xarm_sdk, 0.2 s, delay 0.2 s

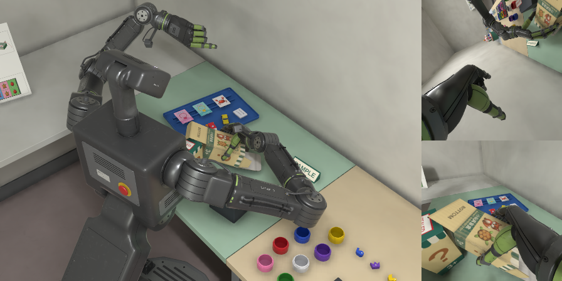R 405 -37 93, -28 59 -75, 81 57 15, 96, tips 16 -19 120, 21 103 124, 4 97 125, -13 95 121, -28 96 107. L 519 113 405, 80 -52 -31, 54 84 1, 66, tips 15 10 124, 15 -99 126, 6 -43 75, -10 -40 66, -21 -39 60. Base. Camera -682 -845 1396, 57 45 -69, 61 -79 -2
right.set_servo_cartesian([405.2, -37.3, 93.0, 168.9, -39.9, 132.4])
right.set_gripper_position(850)
right.move_thumb(16.0, -18.8, 119.8)
right.move_index(21.1, 103.1, 124.2)
right.move_middle(4.0, 96.7, 125.1)
right.move_ring(-12.8, 95.1, 121.5)
right.move_little(-28.1, 95.9, 106.6)
left.set_servo_cartesian([518.5, 112.6, 405.2, 178.8, 72.0, 145.8])
left.set_gripper_position(588)
left.move_thumb(14.9, 10.2, 123.6)
left.move_index(14.8, -98.9, 125.7)
left.move_middle(6.3, -43.4, 74.6)
left.move_ring(-9.9, -40.2, 66.0)
left.move_little(-21.5, -38.9, 59.6)
base.move(0.0, 0.0, 0.0)

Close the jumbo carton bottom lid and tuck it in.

right.set_servo_cartesian([405.2, -37.4, 93.2, 169.0, -39.9, 132.4])
right.set_gripper_position(729)
right.move_thumb(14.4, -4.1, 123.7)
right.move_index(21.1, 91.5, 127.0)
right.move_middle(4.1, 94.8, 125.6)
right.move_ring(-12.4, 92.3, 122.0)
right.move_little(-28.1, 95.8, 106.9)
left.set_servo_cartesian([518.5, 112.4, 405.2, 178.8, 72.0, 145.8])
left.set_gripper_position(589)
left.move_thumb(14.9, 10.5, 123.5)
left.move_index(14.8, -103.2, 124.1)
left.move_middle(6.3, -43.4, 74.5)
left.move_ring(-10.0, -40.1, 65.6)
left.move_little(-20.8, -39.4, 59.0)
